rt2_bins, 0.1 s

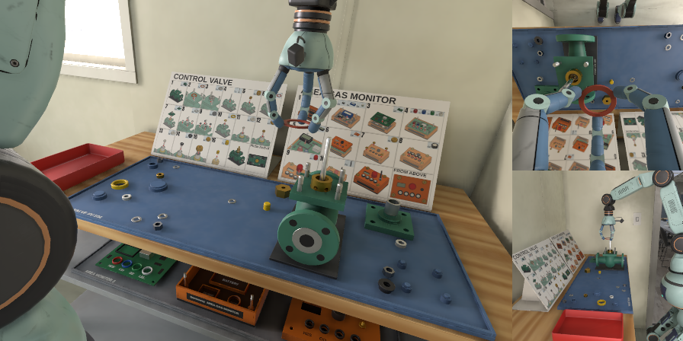R 413 -136 1111, 0 1 -100, 49 87 1, 53, tips 0 -35 146, 31 17 147, -29 16 147. Base. Camera -106 -242 1238, 86 30 -41, 36 -93 6

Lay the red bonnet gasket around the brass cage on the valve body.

0 127 113 130 130 127 128 186 128 128 128 128 128 128 128 128 128 128 128 128
